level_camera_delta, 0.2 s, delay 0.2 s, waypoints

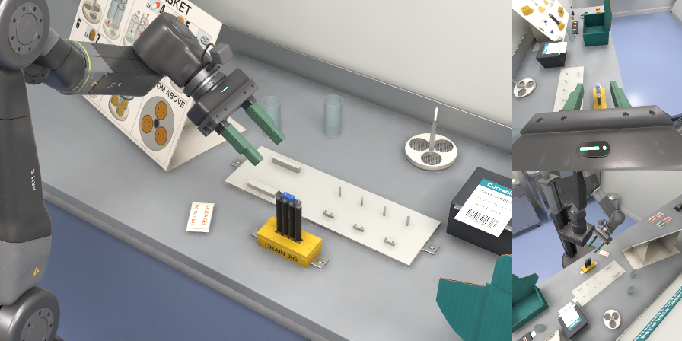R -13 855 1024, 67 57 -47, -58 0 -82, 50. Camera 1062, -2 66 75, 100 3 0

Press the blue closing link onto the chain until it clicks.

R496493503500500500500
